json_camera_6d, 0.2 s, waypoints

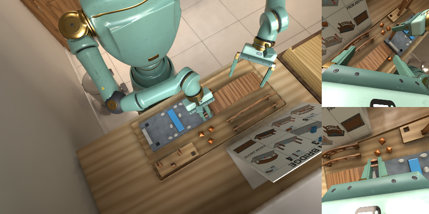R 189 37 831, 46 64 61, -85 52 9, 16. L 331 -111 767, -17 79 58, -90 -36 24, 110. Base. Camera 923, -11 -32 -94
{"right": {"position": [0.189, 0.037, 0.831], "rotation": [0.259, 0.565, -0.783, -0.849, 0.520, 0.094], "gripper": 0.016}, "left": {"position": [0.331, -0.111, 0.767], "rotation": [-0.401, 0.485, -0.777, -0.900, -0.365, 0.237], "gripper": 0.110}, "base": [0.000, 0.000, 0.000]}

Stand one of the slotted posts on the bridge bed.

{"right": {"position": [0.190, 0.038, 0.832], "rotation": [0.261, 0.548, -0.795, -0.851, 0.519, 0.078], "gripper": 0.000}, "left": {"position": [0.331, -0.111, 0.767], "rotation": [-0.401, 0.485, -0.777, -0.900, -0.365, 0.237], "gripper": 0.110}, "base": [0.000, 0.000, 0.000]}
